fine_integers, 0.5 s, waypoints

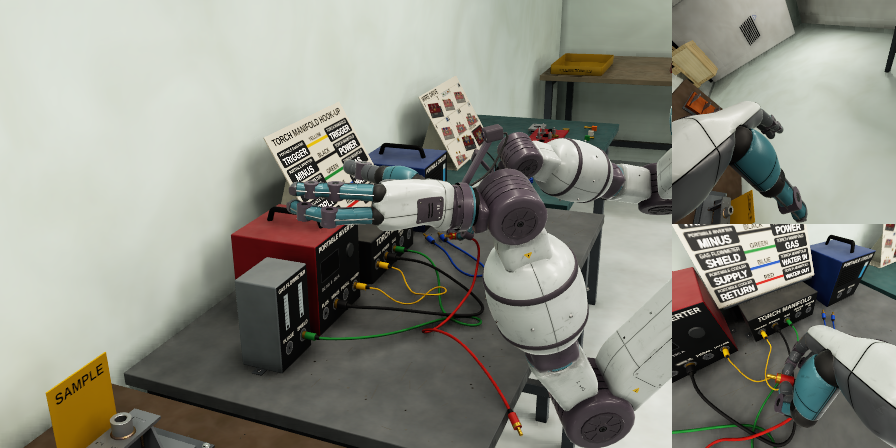R 559 -373 157, 31 43 -85, 45 -85 -26, 1, tips 24 42 133, 28 71 135, 9 56 78. L 693 376 547, 95 -31 10, -31 -95 -2, 119, tips 21 14 152, 30 -130 154, 6 -130 154. Base. Camera 467 1378 881, 20 -91 -36, -98 -20 -4
55908,-37264,15697,-26555,-5588,-5719,146,2389,4185,13264,2812,7097,13524,888,5646,7776,69267,37579,54659,19488,-3317,21502,11900,2144,1355,15193,2993,-12962,15359,579,-13014,15447,0,0,0

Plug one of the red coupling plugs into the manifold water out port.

56852,-47947,12116,-27487,-1251,-6082,0,2688,5579,12673,2999,5806,12738,890,5648,7765,69279,37582,54740,19481,-3305,21526,11900,2135,1349,15194,2995,-12955,15362,579,-13005,15450,5,3,3
